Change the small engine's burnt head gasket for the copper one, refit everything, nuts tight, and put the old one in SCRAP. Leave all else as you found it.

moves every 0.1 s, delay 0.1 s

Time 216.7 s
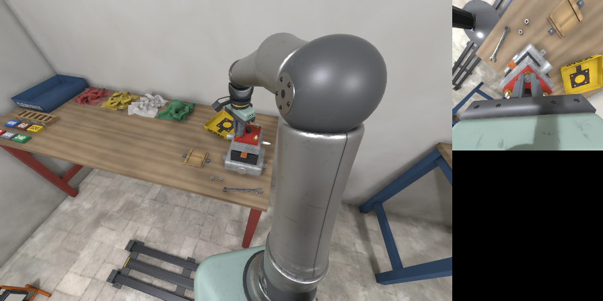C549 R508615374500600500449500586012e522522292 E490548

R500501500500554500500
R500501500500553500500
R500502500500553500500
R500502500500552500500
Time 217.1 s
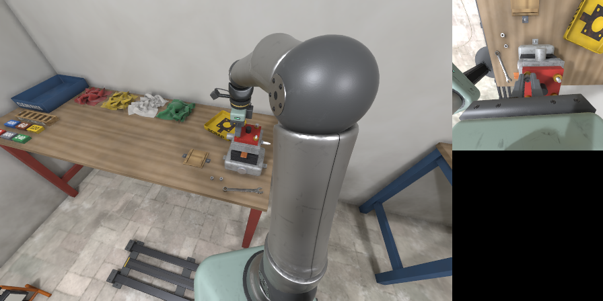C549 R508615375500600500539500592012e520522292 E490548

R500502500500545500500
R500502500500536500510
R500502500500521500509
hold
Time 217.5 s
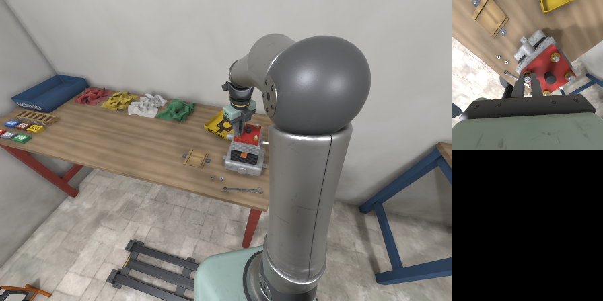C549 R508615375500600500583500555012e518523292 E490548

R500500500
R500499500
hold
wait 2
R500500500500485500500
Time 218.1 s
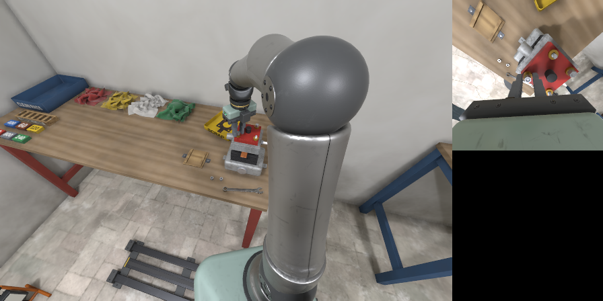C549 R508616375500600500586500550021e518523292 E490548

R500500500500468500500
R500500500500456500500
R500500500500449500500
R500500500500446500500
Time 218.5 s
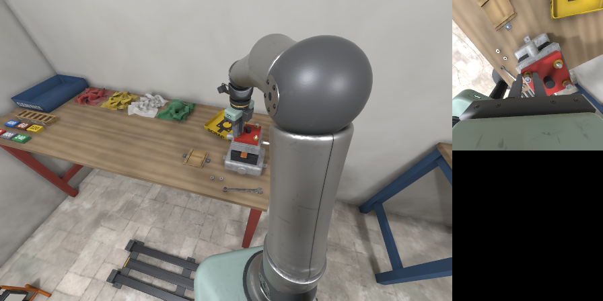C549 R508616375500600500558500582021e519523292 E490548

R500500500500445500500
R500500500500445500500
R500500500500445500500
R501500500499444500500
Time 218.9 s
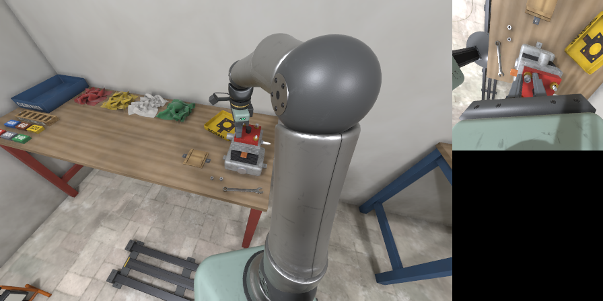C549 R508616375500600501468500595021e522522292 E490548

R501499500499445500500
R500500500500445500500
R499500500500445500500
R500500500500445500500
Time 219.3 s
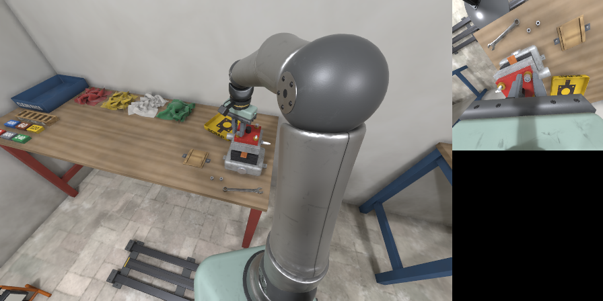C549 R508615375500600500412500547021e523522292 E490548

R500500500500445500500
R500499499500445500500
R500500500500445500500
R500500500500445500500
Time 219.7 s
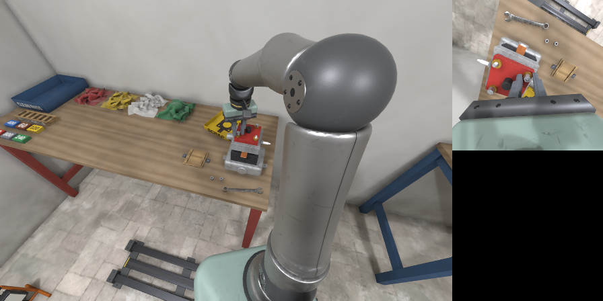C549 R508615374500600500411500455021e525522292 E490548

R500500500500444500500
R500500500500445500500
R500500500500445500500
R500500500500445500500
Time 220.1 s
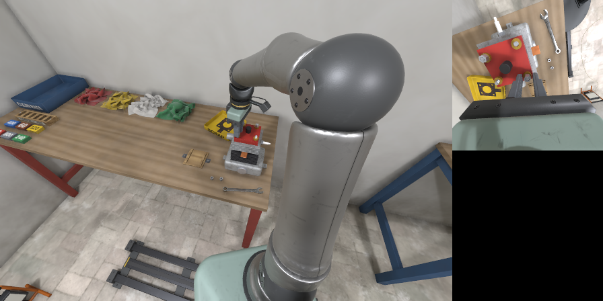C549 R508615374500600500475500403021e527522293 E490548

R500499500500445500500
R500499500500445500500e508500501
R500500500501446500500
R501500500501453500500
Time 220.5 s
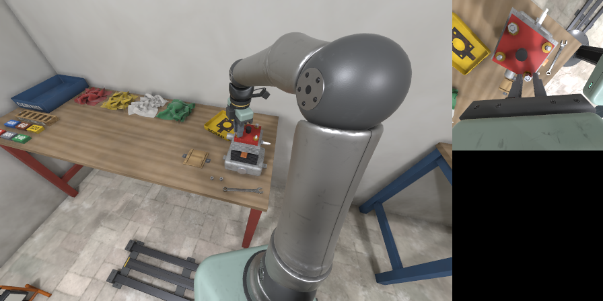C549 R508615374500600500547500412021e529523293 E490548

R500500500500463499479
R500500500500479500500
hold
hold
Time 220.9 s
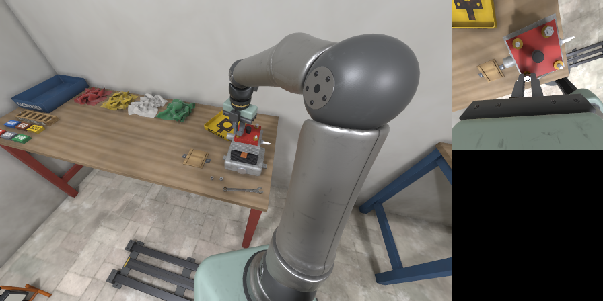C549 R508615374500600500587500451013e531523293 E490548

R500500500500503500500
R500500500500515500500
R500500500500530500500
R500500500500543500500
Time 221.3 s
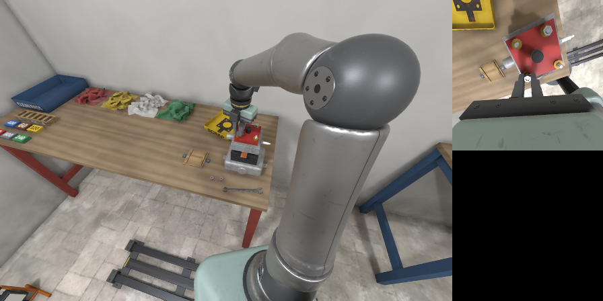C549 R508615374500600500578500437012e530523293 E490548

R500500500500551500500
R500500500500555500500
R500500500500555500500
R500500500500555500500
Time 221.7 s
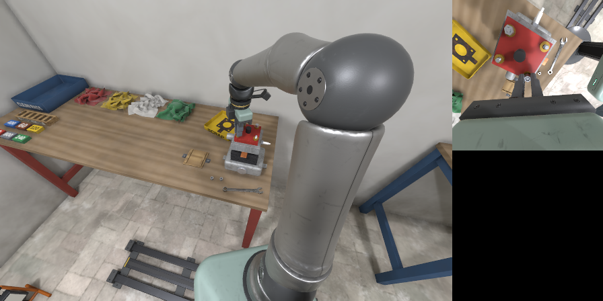C549 R508615374500600501510501400012e528522293 E490548

R500500500500555500500
R500500500500555501500
R500500500500555501500
R500500500499555500500
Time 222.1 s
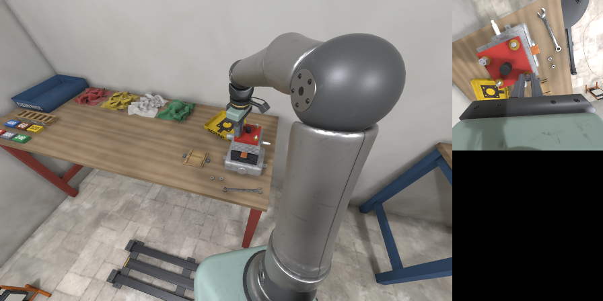C549 R508615374500600501440501420012e527522292 E490548

R500500500499555500500
R500500500500555500500
R500500499500555500500
R500500499500555500500
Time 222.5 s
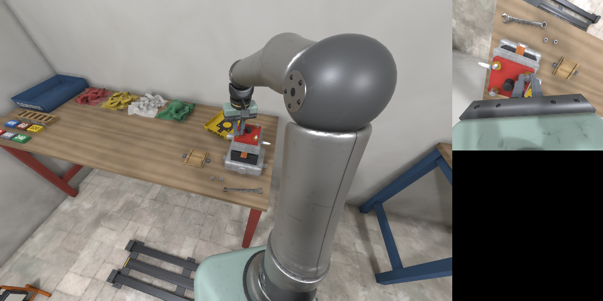C549 R508615375500600500400500503012e524522292 E490548

R500500499500555500500
R500500500500555500500
R500500500500555500500
R499500500500556500500
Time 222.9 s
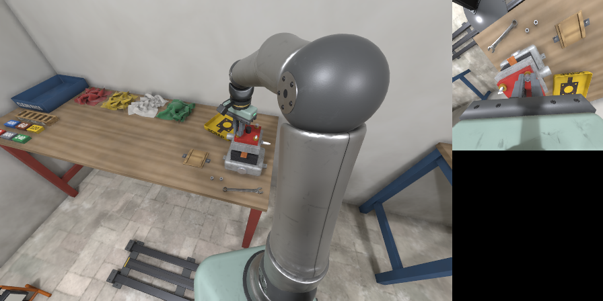C549 R508615375500600500436500577012e522522292 E490548

R499500500500556500500
R499500500500555500500
R499500500500555500500
R499500500501555500500
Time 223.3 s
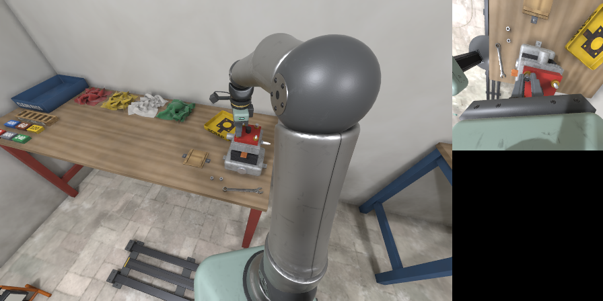C549 R508615374500600500506500600012e521522292 E490548

R499500500501553500500
R499500500500547501500
R499500500500537501510
R500500500500521500509
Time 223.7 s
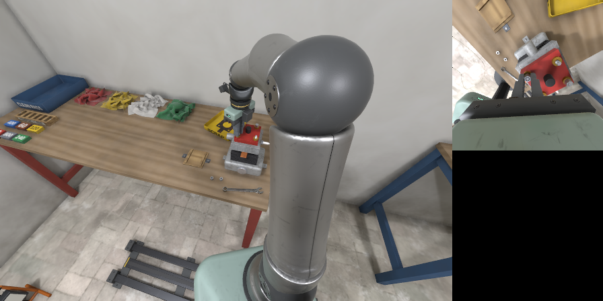C549 R508615374500600500576500566012e519522291 E490548

hold
hold
R500500500
hold
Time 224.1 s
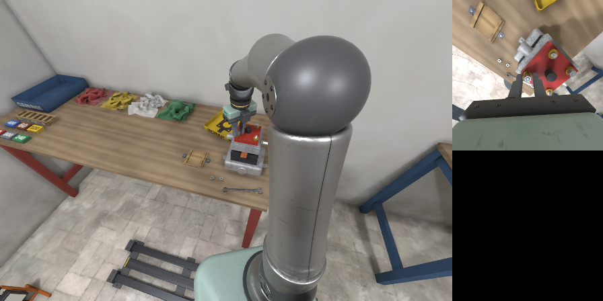C549 R508615374500600500586500551021e518522291 E490548

hold
R500500500500485500500
R500500500500468500500
R500500500500456500500
R500500500500449500500
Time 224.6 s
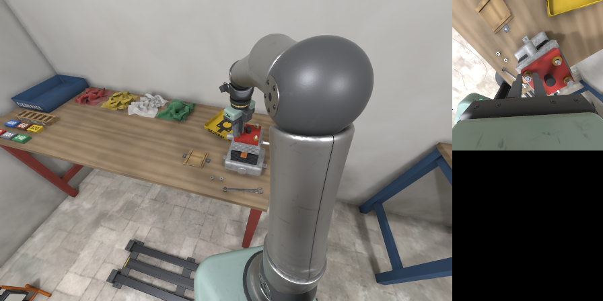C549 R508615374500600500558500582021e519522291 E490548

R500500500500446500500
R500500500500445500500
R500500500500444500500
R500500500500445500500
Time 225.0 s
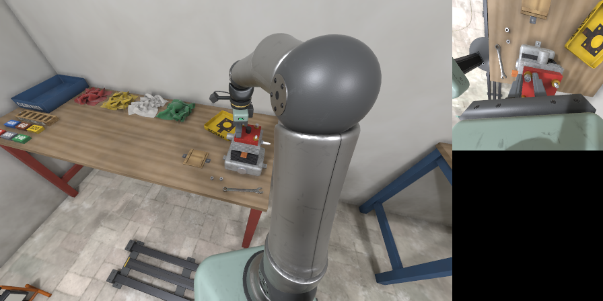C549 R508615374500600500477500597021e521522292 E490548

R500500500500445500500
R500500500500445500500
R500500500500445500500
R500500500500445500500
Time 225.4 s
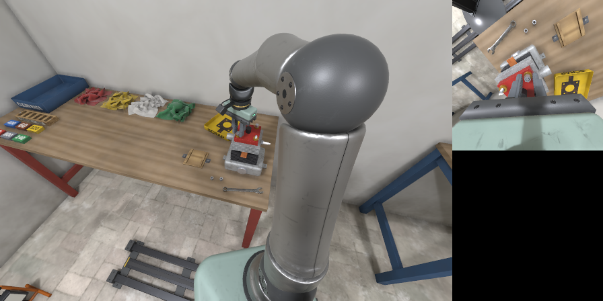C549 R508615374500600500417500556021e523522292 E490548

R500500500500445500500
R500500500500445500500
R500500500500445500500
R500500500500445500500
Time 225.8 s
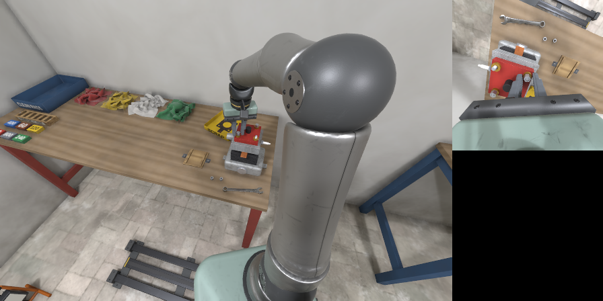C549 R508615374500600500403500475021e524522292 E490548

R500500500500445500500
R500500500500445500500
R500500500501444500500
R500500500501445500500e508500501
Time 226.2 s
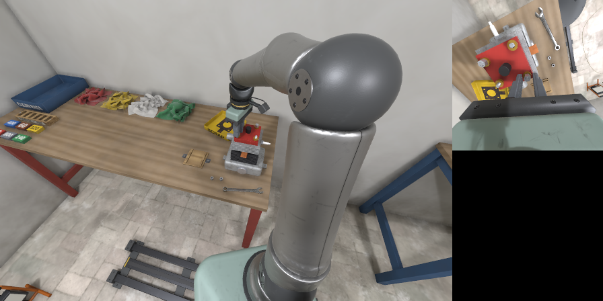C549 R508615374499600500465500406021e527522293 E490548

R501500500500445499500
R501500500500445499500
R499500500500445500500
R500500500500446500500
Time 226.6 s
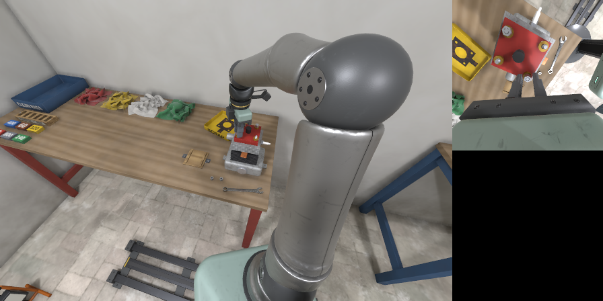C549 R508615374500600500547500412021e530523294 E490548

R500500500500453500500
R500500500500463500479
R500500500500479500500
hold
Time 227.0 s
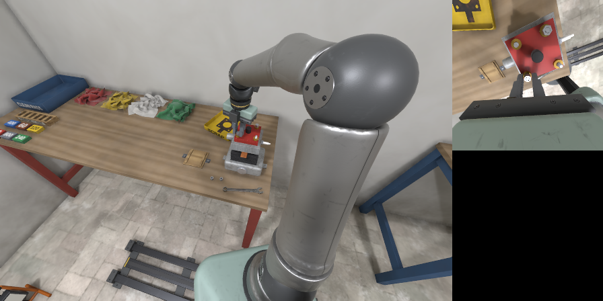C549 R508615374500600500587500450013e531523294 E490548

hold
R500500500500502500500
R500500500500515500500
R500500500500531500500
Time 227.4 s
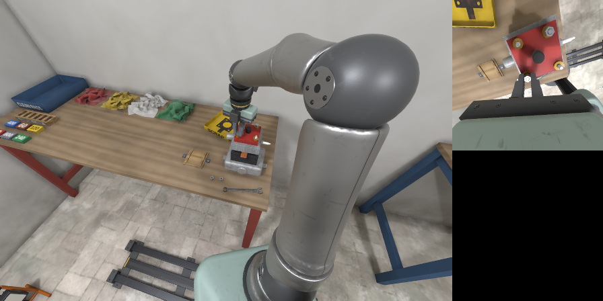C549 R508615374500600500582500442012e531523294 E490548

R500500500500543500500
R500500500500551500500
R500500500500555500500
R500500500500555500500
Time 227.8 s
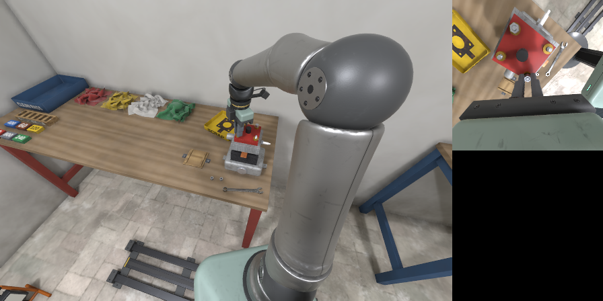C549 R508616374500600500531500405012e529523293 E490548

R500500500500555500500
R500500500500555500500
R500500500500555500500
R500500500500555500500
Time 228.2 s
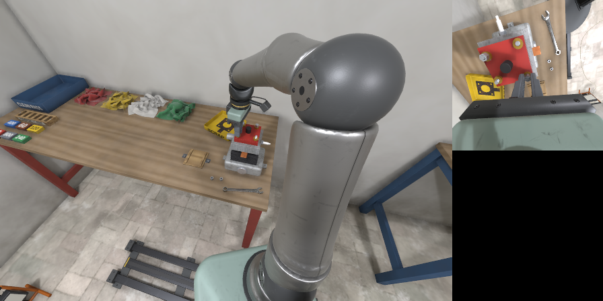C549 R508616374500600500449500414012e527522293 E490548

R500500500500555500500
R500500500500555500500
R500500500500556500500
R500500500500556500500
